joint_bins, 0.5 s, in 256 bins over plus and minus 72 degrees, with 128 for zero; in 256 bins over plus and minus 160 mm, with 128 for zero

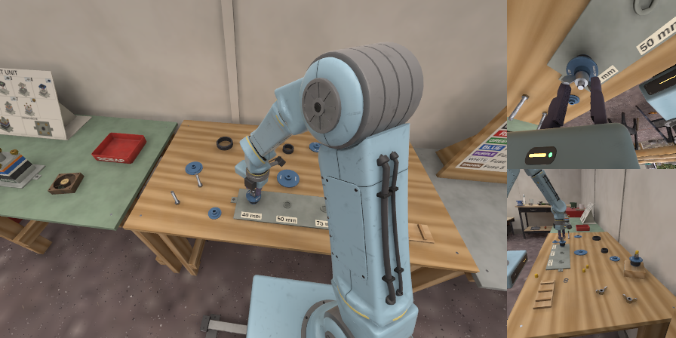R joints -29 26 5 121 -13 39 -120, 413 231 84, -1 0 -100, -55 -83 0, 32. Torso joints 509. Base. Camera 17 194 653, 65 8 -76, 12 -99 0

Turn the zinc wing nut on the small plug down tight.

108 128 107 128 145 128 200 114 128 128 128 128
